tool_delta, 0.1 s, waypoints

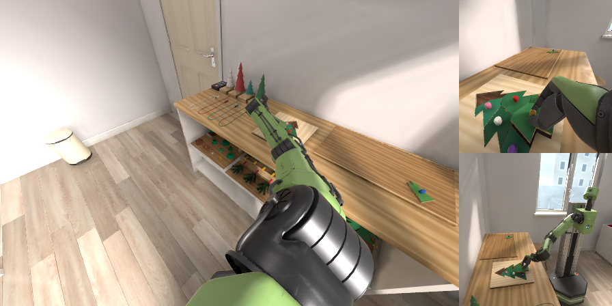R 266 508 654, 31 84 44, 80 1 -60, 3, tips 15 33 124, 16 57 126, 7 45 62, -10 44 56. Base. Head -49 46. Camera 558, 0 72 70, 100 0 0

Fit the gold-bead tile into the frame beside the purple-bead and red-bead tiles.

R498500503500500500497t502515495i503485494m500500501r500499500 B500500500 E501500
